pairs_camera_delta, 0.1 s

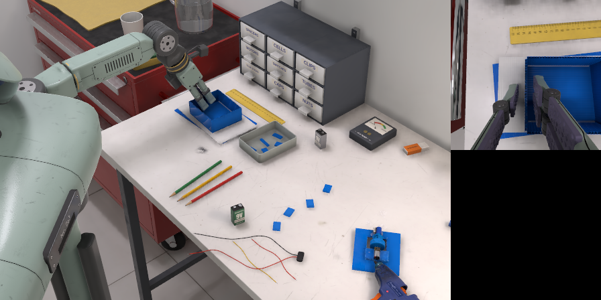R -60 -140 1800, 40 53 75, 56 51 -65, 21. Camera 1061, -4 -78 -63

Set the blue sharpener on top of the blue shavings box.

position x=+0 y=+0 z=+0 grip=+5
